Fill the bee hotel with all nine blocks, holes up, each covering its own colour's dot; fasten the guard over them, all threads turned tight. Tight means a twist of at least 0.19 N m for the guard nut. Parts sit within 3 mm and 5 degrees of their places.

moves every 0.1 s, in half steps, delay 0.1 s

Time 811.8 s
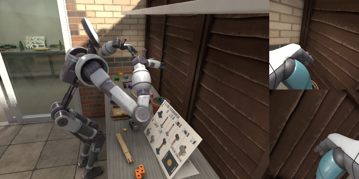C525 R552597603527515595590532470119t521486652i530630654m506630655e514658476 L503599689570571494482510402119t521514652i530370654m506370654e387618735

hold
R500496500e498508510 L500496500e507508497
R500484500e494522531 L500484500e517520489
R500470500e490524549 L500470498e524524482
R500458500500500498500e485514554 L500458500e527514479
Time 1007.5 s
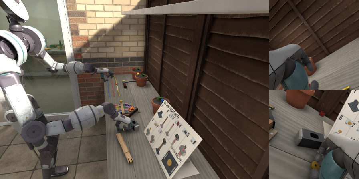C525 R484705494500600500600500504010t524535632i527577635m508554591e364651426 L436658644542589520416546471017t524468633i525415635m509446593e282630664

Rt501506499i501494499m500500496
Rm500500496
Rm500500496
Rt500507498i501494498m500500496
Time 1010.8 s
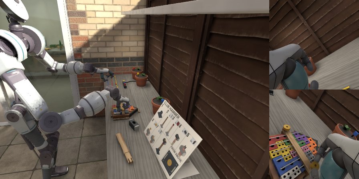C525 R479686535500600500576500565009t524537633i526576636m508555579e382643436 L436657644542589520416546471017t524468633i525415635m509446593e282630664

R502508500
hold
hold
hold
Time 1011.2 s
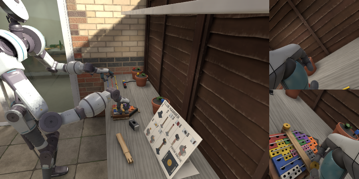C525 R479687536499600501576500565009t524537633i526576636m508555579e382643436 L436658644542589520416546471017t524468633i525415635m509446593e282630664

hold
R500500498498500500500
hold
R502502500498500500500
R500504500
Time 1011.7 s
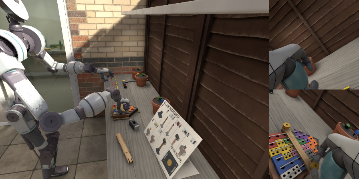C525 R480688535499600500576501565009t524537633i526576636m508555579e382643436 L436658644542589520416546471017t524468633i525415635m509446593e282630664

R500504500
R500504500
R500504500
R500506500
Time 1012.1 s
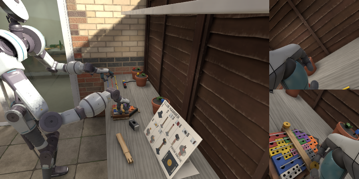C525 R480689535499600500576501565008t524537633i526576636m508555579e382643437 L436658644542589520416546471017t524468633i525415635m509446593e282630664

R500504500t502506498m500501499
R500500500
hold
hold
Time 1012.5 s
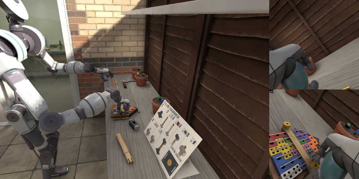C525 R480689535499600500576501565009t525537633i526576635m508556579e382643437 L436658644542589520416546471017t524468633i525415635m509446593e282630664

hold
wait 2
R500500500500508500500
R498500500500540500500
R496502497500576500500
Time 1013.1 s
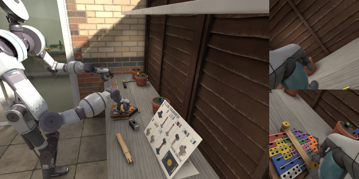C525 R480689535499600500582501557009t525536633i527576635m508556579e380645438 L436658644542589520416546471017t524468633i525415635m509446593e282630664

R496502499500602500500
R496502499498608500500t500505498i501495498
R496502499496578499500t500502499i500498499
R498502500496536499500t500499500i499500500
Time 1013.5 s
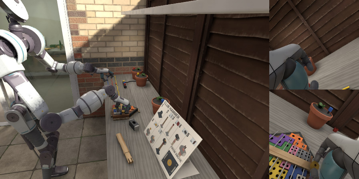C525 R479689535498600502600502495009t524537633i526577636m508556579e372655456 L436658644542589520416546471017t524468633i525415635m509446593e282630664

Ri500500499
Rt501499500i500501500
R500500500t500499500
Rt500497500i500502500
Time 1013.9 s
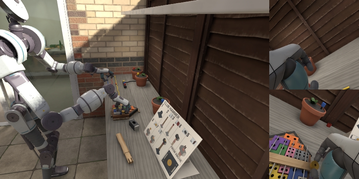C525 R479689534499600501600501491012t525535633i526578636m508556579e372655457 L436658644542589520416546471017t524468633i525415635m509446593e282630664

Rt500494501i499507500m500499503
Rt500496500m500498508
Rt499499500m500498509
Rt499502500i500501500m500499509
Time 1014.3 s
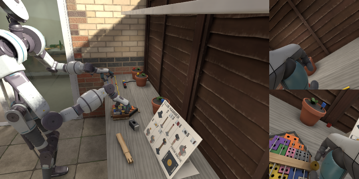C525 R479689535499600500600501491019t525530633i525585636m508554586e372655457 L436658644542589520416546471017t524468633i525415635m509446593e282630664

Ri500499500m500500506
Rm500501504
hold
hold
Rm500500501 L511500498t500502500i500499500
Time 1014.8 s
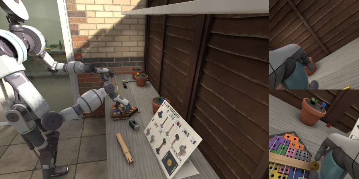C525 R479689535499600500600501491017t524532634i525584636m508554592e372655457 L436658644542589520416546471017t524468633i525415635m509446593e282630664

L524500495502504502500
L541500490503510507500t500501500
L552498486504518509500
L554498484505526513500
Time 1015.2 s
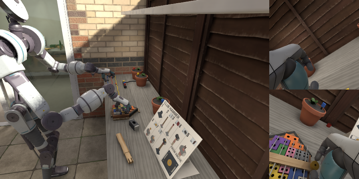C525 R479688535499600500600501491017t524532634i525584636m508554593e372655457 L442658642540589519414544476018t524469633i525415635m509446593e290629666

L550498486507532516500
L547496487507534516500
L544498486507534516500
L542498482505534517500
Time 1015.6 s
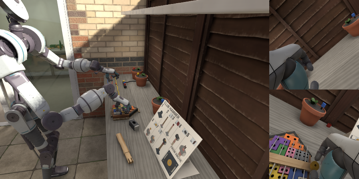C525 R479689535499600500600501491017t524532634i525584636m508554593e372655457 L452658639535592516406535498018t524469633i525414635m509446593e303620672

L540498482503536517500
L541498480503536517500
L539498479503536515500
L540498475501536515500
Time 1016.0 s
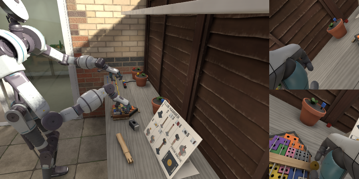C525 R479689535499600500600501491017t524532634i525584636m508554593e372655457 L460658635527595513405524522018t524469633i525414635m509446593e315611676

L538498475501536515500
L536498473499536514500e566472495
L535498470499536514500e565478491
L533498468499536514500
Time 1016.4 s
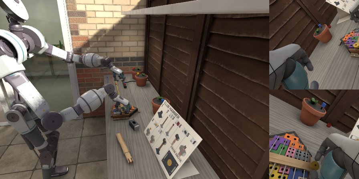C525 R479689535499600500600501491017t524532634i525584636m508554593e372655457 L467658630520598508412514546018t524469633i525414635m509446593e329605675

L529500465500538512500
L528498463500538510500
L526498462500536510500
L522502460502536511500
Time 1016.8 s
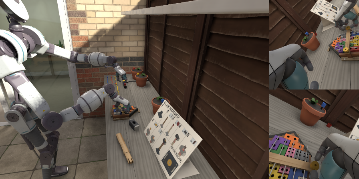C525 R479688535499600500600501491017t524532634i525584636m508554593e372655457 L473657622514599504426508567018t524469633i525414635m509446593e342605670

L518502459502538509500
L515502456500538508500
L513506456500538508500
L511508455501538506500
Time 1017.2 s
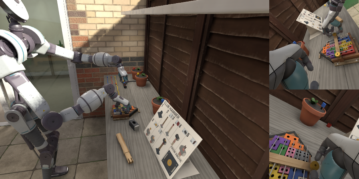C525 R479689535499600500600501491017t524532634i525584636m508554593e372655457 L476658613508600501447503584018t524469633i525414635m509446593e354605662

L507510455501538504500
L503510456501538504500
L501512455501538504500
L499514455501538504500e546492462
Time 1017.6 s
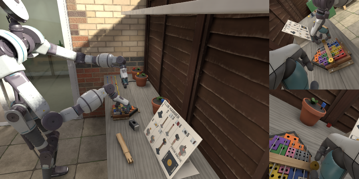C525 R479689535499600500600501491017t524532634i525584636m508554593e372655457 L477660604506600500472502596018t524469633i525414635m509446593e363606654

L498514457501538504500
L496516458502538502500
L494520458502538502500
L490522457504538503500
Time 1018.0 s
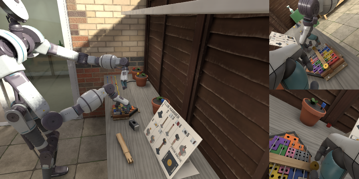C525 R479689535499600500600501491017t524532634i525584636m508554593e372655457 L477663595504600499499501600018t524469633i525414635m509446593e372605646

L492520460504536503500
L491522462502538502500
L489526463501538504500
L489528463501538504500
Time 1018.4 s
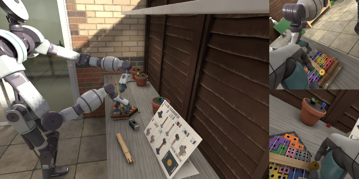C525 R479689535499600500600501491017t524532634i525584636m508554593e372655457 L475668587503600499525500597018t524469633i525414635m509446593e379605637

L489530465502536502500
L490534467502532502500
L489538471502528502500
L492542478502522502500
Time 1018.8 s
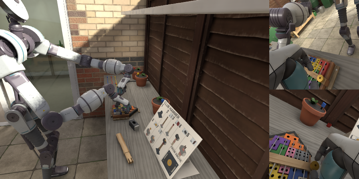C525 R479689535499600500600501491017t524532634i525584636m508554593e372655457 L472674580501600500548500588018t524469633i525414635m509446593e384606628

L493540482502516502500e514504472
L496532489e510502482
L498522498500502500500
L500510500
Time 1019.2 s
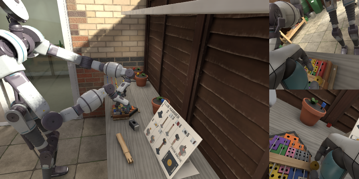C525 R479689535499600500600501491017t524532634i525584636m508554593e372655457 L471682577500600500556500583018t524469633i525414635m509446593e386607624

hold
hold
hold
R500496502500500498500i500501500 L502506500t500499500i500501500
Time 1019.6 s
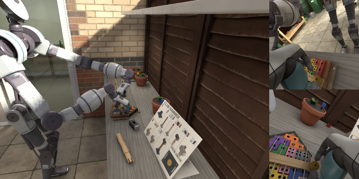C525 R479689535499600500600501491017t524532634i525584636m508554593e372655457 L471683577500600500556500583018t524469633i525414635m509446593e386607624

R499492504498500498500 L502512500t500498500i500502500m500500499
L502520500t500499500i500501500m499500500
L502522500
L502520500
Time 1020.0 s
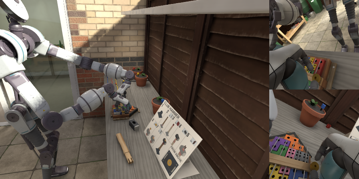C525 R479688535500600500600500491017t524532634i525585636m508554593e372655458 L472686577500600500556500583016t524468633i525416635m508446593e386608622

L500512500
L500504500m501500500
hold
hold
R500500500500458500500t500502500i500498500e513484445 L500502502500458500500t500499500i500501500
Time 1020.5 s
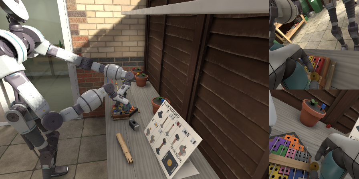C525 R479687535500600500600500491017t524532634i525585636m508554593e372655458 L472688577500600500556500583016t524468633i525416635m509446593e386609621

R502498500500414500500t500502499i500498499m500500499 L502502502500414500500
R505496497500392498500i500498500m501500500 L498502508500392500500t500496499i500503499m500500497
R504494503504392499500i500498499m500500499 L502496502498392498500t500500499i500500501m499500500e402538592
R504496501504400501500t500503499i500496499m500500497 L501498504499398496500t500498499i500502499m500500499
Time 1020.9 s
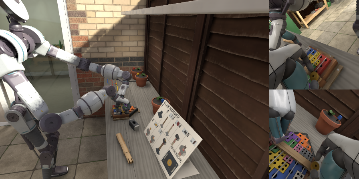C525 R479688536501600498589500546014t524534633i526583635m509554593e380646439 L472688578499600502503498600013t524466633i526418634m509446591e371616637

R504498499504406503500t500499500i500501500m499500500 L500500502497404495500t500501500i500500501m500500502e414532560
R504498501504410503500t500499501i500501501 L498500500496410497500t500500501e413560525
R504496501504412501500m500500502 L498500500496412497500t500501501e412588490
R502498502504414503500e562450518 L498502502499412496500e420590472
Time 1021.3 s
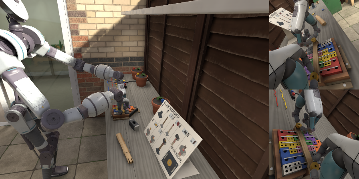C525 R479688536501600499542501591014t524534633i526582635m508554592e392634433 L472688578499600501441499581014t524466633i526417636m509446593e355627643

R502498502502414502500 L497500504501412496500
R503494505502414500500 L500494502501414496500
R499500506500410502500t500503500i500497500 L498500502501412496500t500498500i500503500
R499502506500404502500t500505500i500495500 L498502500502404498500t500495500i501505500
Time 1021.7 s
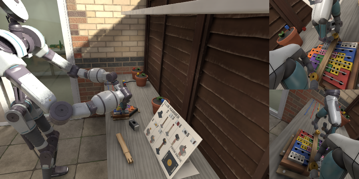C525 R479688536501600500483500598014t524534634i526582636m508554593e403625443 L471688579499600499405499533014t524466633i526418636m509446593e344640636

R499498504500396502500i501495500 L500498500502396498500i501505500
R497498504498392502500t500499499i500499499 L499496496503390496500i501505500
R497498504498408502500t500500499i500499499m500500499 L496500497505408497500t501501499i500501499m500500499
R501498504498486502500t500502498i500498498m500500496 L500500498504486499500t501499498i500502498m500500497
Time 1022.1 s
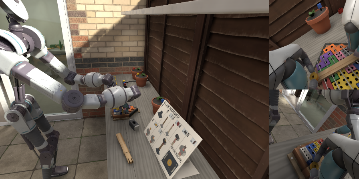C525 R479688537501600501422500563010t524536633i526578635m509554593e414615464 L471688579500600498408499462008t523463634i527423636m509446593e343651617

R504500501498564502500i500497499e475530434 L504502501504564501500m500501496
R501502494498604502500t500503499m500500496 L501500504504604501500t500496499i500504499m500500496
R499498494500608502500i500498500m500500496 L502496502500608500500m500500496
R501498496502602500500 L504498503498602500500t500495499i501505498m500500496
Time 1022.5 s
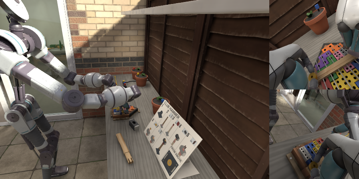C525 R479688537500600499453501588008t524537632i527576634m509554588e407623448 L471688578499600502400499502008t525463632i526423635m509446588e343643632

R502500498504594499500t501504500i500497500m500500498e427556426 L505498503496594499500t500495499i501507498m500500496
R500500498504590499500t501504499i500496499m500500498e414578462 L505498503496588501500t500494498i501507497m500500496
R498502498502588498500t501505499m500500497e400596498 L504498501498588502500m500500496e553438529
R499504496502588500500t501507498i501495498m500500497e406588510 L504500501498588502500i501506497m500500496
